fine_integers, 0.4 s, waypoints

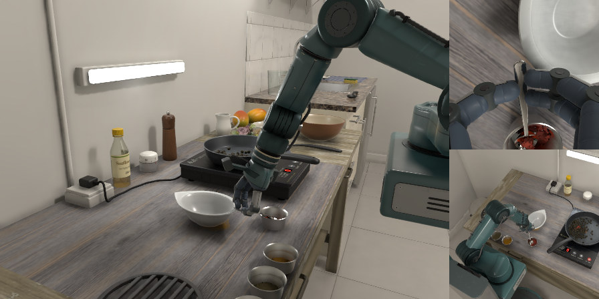R 435 78 55, 32 13 -94, 66 -74 12, 3, tips 0 -11 108, 10 7 110, -10 6 110. Camera 159 744 426, 42 -86 -30, -90 -44 1
43467,7824,5510,-28701,-11364,-5457,279,0,-1062,10833,967,671,10973,-967,644,11013

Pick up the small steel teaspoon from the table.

42740,9108,8900,-27157,-13168,-6319,0,0,381,9817,967,-565,10145,-967,-573,10171
